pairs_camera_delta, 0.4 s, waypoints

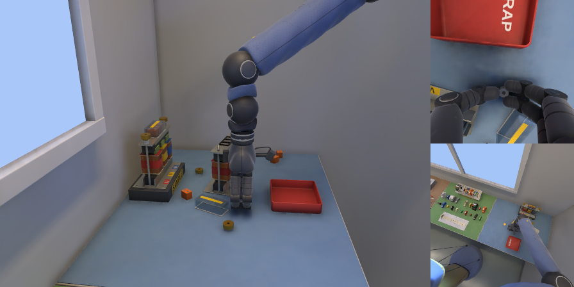R 71 163 929, 1 94 34, -9 34 -94, 5, tips 0 -16 158, 15 13 160, -15 12 160. Base. Camera 1322, -1 -94 -34

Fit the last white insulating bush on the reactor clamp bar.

position x=-28 y=-133 z=-14 rotation rx=+0.1 ry=-1.3 rz=-0.6 grip=-5 thumb thumb_x=+0 thumb_y=+2 thumb_z=-2 index index_x=+0 index_y=-2 index_z=-1 middle middle_x=+0 middle_y=-2 middle_z=-1 | base forward=+0 left=+0 turn_left=+0.0
